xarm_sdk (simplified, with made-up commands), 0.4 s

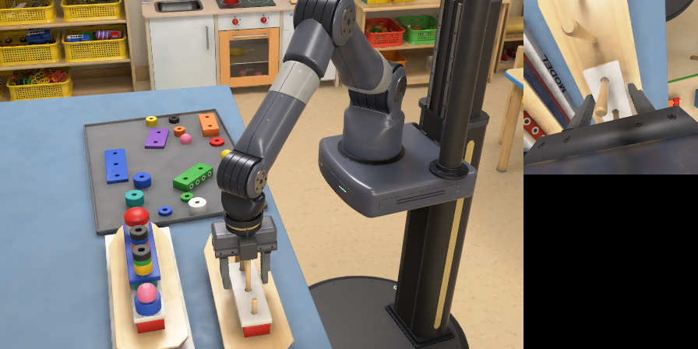R 501 337 81, -1 0 -100, -99 14 1, 61. Base. Camera 794 1232 865, -29 -81 -51, -94 34 0
arm.set_servo_cartesian([500.5, 337.0, 81.0, 179.4, -0.1, -98.2])
arm.set_gripper_position(472)
base.move(0.0, 0.0, 0.0)

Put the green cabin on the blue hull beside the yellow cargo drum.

arm.set_servo_cartesian([500.3, 331.0, 115.6, 180.4, 0.5, -99.2])
base.move(-0.1, 0.1, 0.0)
